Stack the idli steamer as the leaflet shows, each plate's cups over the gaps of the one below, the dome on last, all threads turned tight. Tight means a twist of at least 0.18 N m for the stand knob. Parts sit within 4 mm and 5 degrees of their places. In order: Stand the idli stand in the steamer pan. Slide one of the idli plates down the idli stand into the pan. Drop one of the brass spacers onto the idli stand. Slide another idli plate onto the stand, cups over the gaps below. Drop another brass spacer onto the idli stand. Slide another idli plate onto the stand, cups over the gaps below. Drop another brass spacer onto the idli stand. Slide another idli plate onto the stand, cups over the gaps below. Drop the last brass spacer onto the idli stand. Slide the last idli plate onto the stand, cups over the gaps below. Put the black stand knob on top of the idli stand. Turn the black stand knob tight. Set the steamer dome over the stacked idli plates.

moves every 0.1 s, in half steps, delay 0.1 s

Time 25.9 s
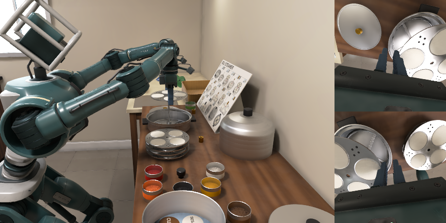C520 R502586513500600500506500400015e474546445 L500588563499600500506500400015e431551588

hold
R497500506 L501500493
hold
R497502506 L499504494
R497506506 L499506494
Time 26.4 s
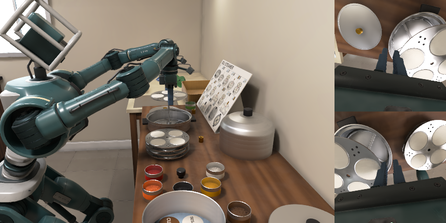C520 R502586513500600500506500400015e474546445 L499588563499600501506501400015e431551588

R497510506 L499508494
R496512505 L499512494
R497510506 L499512494
R497508506 L502508495
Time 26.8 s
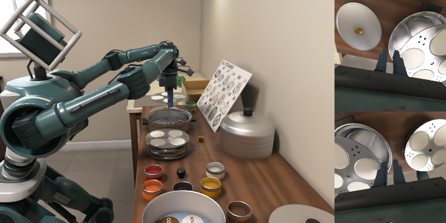C520 R502588513500600500506500400015e475547444 L499591563499600501506501400015e431552589

R497504506
hold
hold
hold
R497512506 L499512494
